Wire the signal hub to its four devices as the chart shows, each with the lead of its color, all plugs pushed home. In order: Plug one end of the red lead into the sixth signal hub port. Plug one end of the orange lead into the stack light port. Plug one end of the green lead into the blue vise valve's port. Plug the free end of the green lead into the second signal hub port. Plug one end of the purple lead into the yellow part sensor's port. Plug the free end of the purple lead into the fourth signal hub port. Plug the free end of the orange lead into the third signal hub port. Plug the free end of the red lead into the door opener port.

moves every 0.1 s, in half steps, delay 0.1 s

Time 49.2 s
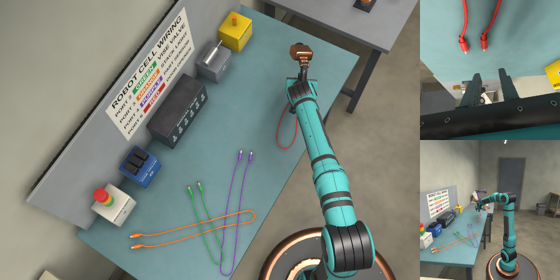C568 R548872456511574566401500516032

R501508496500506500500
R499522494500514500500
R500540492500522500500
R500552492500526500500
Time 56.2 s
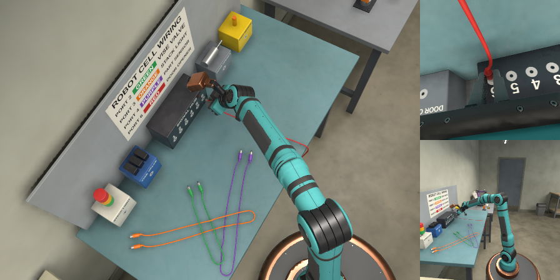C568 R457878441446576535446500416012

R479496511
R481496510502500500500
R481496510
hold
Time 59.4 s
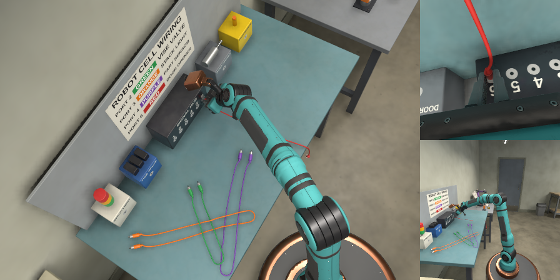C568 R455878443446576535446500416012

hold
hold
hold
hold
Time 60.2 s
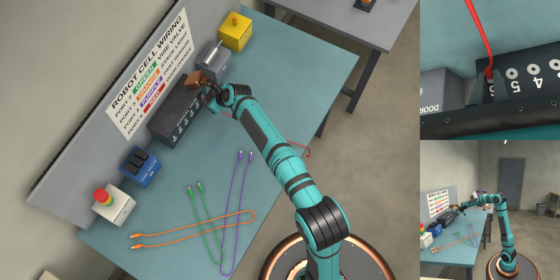C568 R455878443446576535446500416012

hold
hold
hold
hold
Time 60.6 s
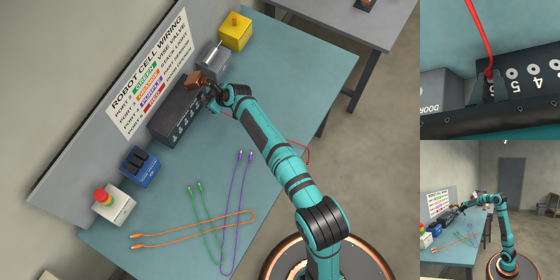C568 R455878443446576535446500416012

hold
hold
hold
hold
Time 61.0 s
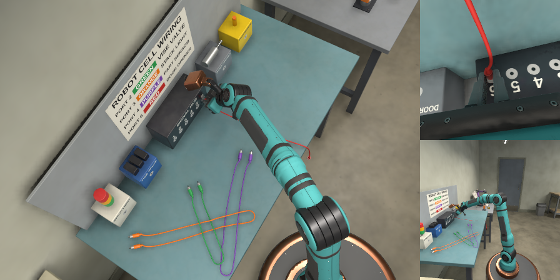C568 R455878443446576535446500416012

hold
hold
hold
hold
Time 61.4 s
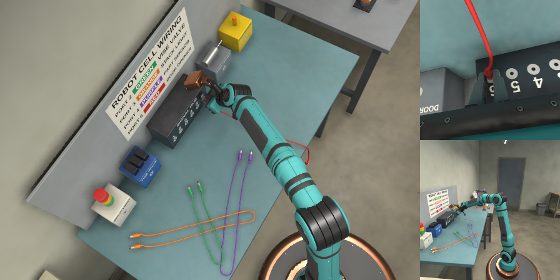C568 R455878443446576535446500416012

hold
hold
hold
hold
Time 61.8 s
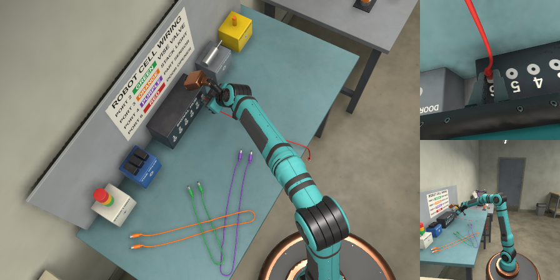C568 R455878443446576535446500416012

hold
hold
hold
hold
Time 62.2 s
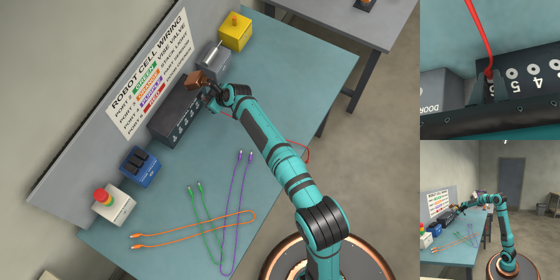C568 R455878443446576535446500416012

hold
hold
hold
hold
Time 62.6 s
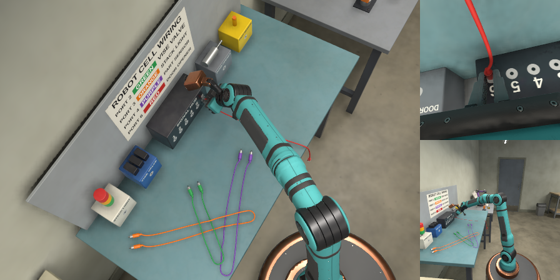C568 R455878443446576535446500416012

hold
hold
hold
hold
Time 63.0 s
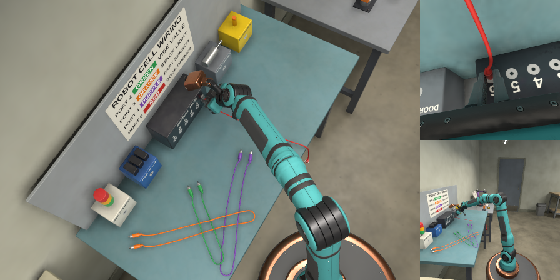C568 R455878443446576535446500416012

hold
hold
hold
hold
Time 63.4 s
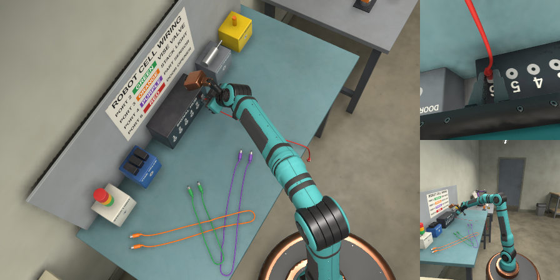C568 R455878443446576535446500416012

hold
hold
hold
hold
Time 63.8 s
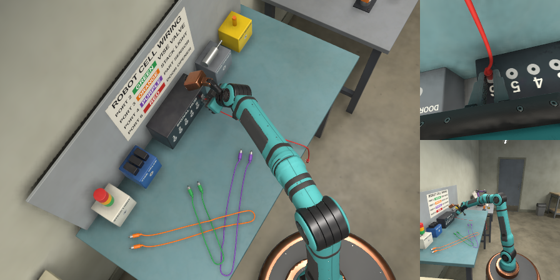C568 R455878443446576535446500416012

hold
hold
R503496497500500500520
hold
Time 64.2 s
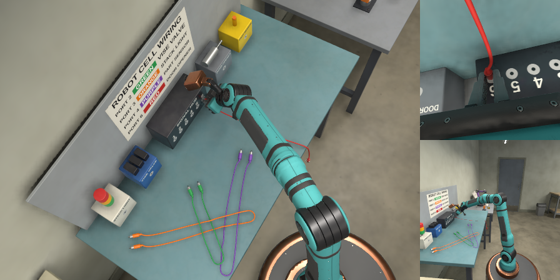C568 R455878443446576535446500416012

hold
hold
R499494494
R503480480
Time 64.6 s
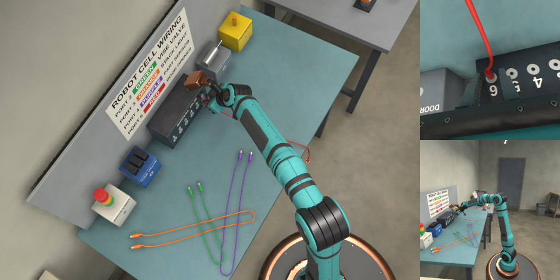C568 R455877443446576535446500416032

R500468459500496500500
R489458425500492500500
R473458399500486500500
R457462379500482500500
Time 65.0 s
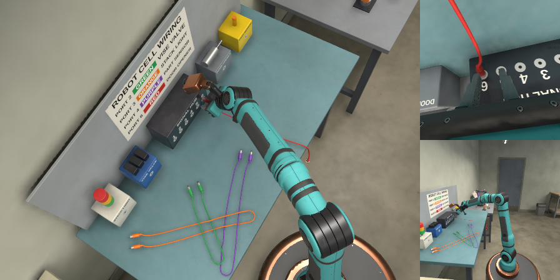C568 R454873436445576534448500415032

R445470370500478500500
R437478368500478500500
R433484367500476502500
R433488367500476502500
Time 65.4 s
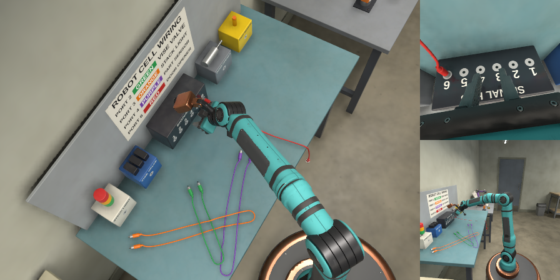C568 R446869415442576528457500409032

R431490368500476502500
R429492368500478502500
R427494369500478502500
R427496369500478502500
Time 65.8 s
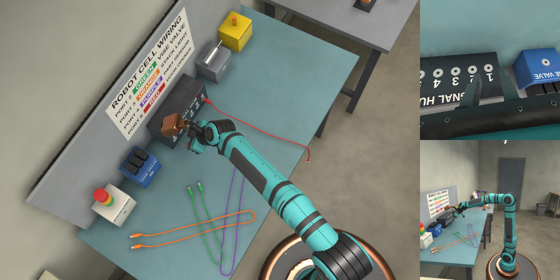C568 R435868395438576520469500405032

R427498369500476502500
R426500371500476502500
R426502371500476502500
R424504371500478502500
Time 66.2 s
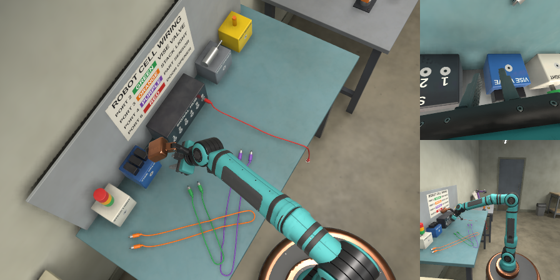C568 R423868374436575513481501402032

R424506371500478502500
R424506371500476502500
R424508373500476502500
R424510373498476501500
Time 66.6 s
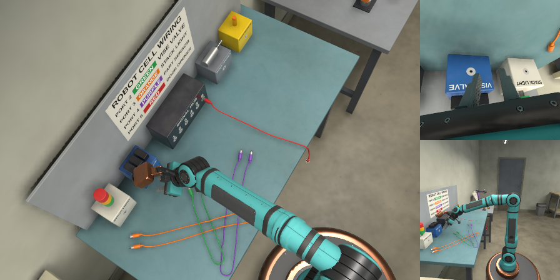C568 R411869353434575505494501400032

R422512372498478501500
R422514372498478501500
R423518375500478502500
R424524379500476502500
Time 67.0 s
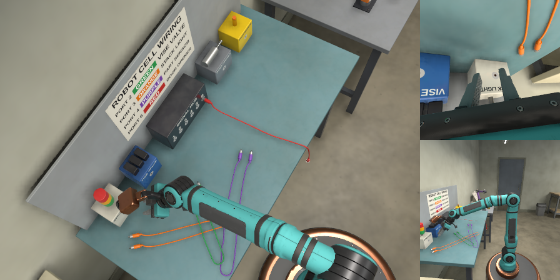C568 R399871333434575497506500400032

R430528389500478502500
R443532410498482501500
R460532435498486501500
R478522464
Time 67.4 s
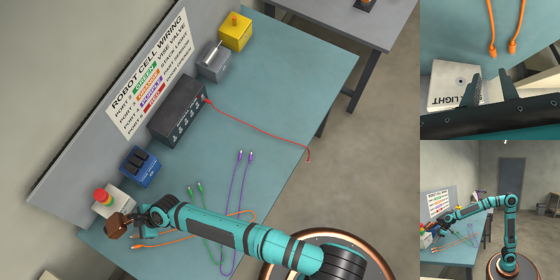C568 R388876316434575489517501401032

hold
hold
hold
hold
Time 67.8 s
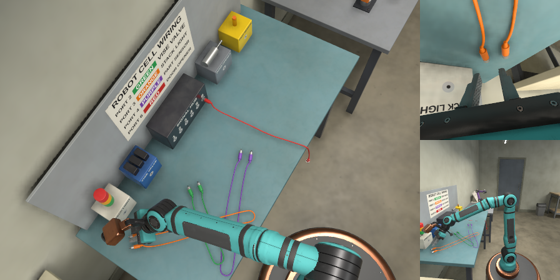C568 R386878313434574487519500402032

hold
hold
R502498500
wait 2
R505518503
R509536506
R509548506
